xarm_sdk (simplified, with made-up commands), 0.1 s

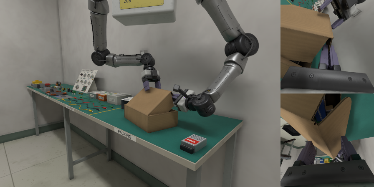R -27 40 176, 35 25 -90, -70 71 -8, 65. L 50 166 143, -71 -70 -1, -55 55 63, 2. Base. Camera 838 205 292, -95 -26 -16, -27 96 0
right.set_servo_cartesian([-26.6, 39.6, 176.0, -175.2, 24.9, -133.4])
right.set_gripper_position(590)
left.set_servo_cartesian([50.4, 166.5, 142.7, 90.5, -50.8, -45.7])
left.set_gripper_position(18)
base.move(0.0, 0.0, 0.0)

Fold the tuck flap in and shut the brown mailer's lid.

right.set_servo_cartesian([-24.4, 40.9, 170.9, -175.2, 25.0, -132.9])
left.set_servo_cartesian([51.4, 166.7, 142.7, 90.4, -50.8, -45.7])
left.set_gripper_position(118)
base.move(-0.1, 0.0, 0.0)
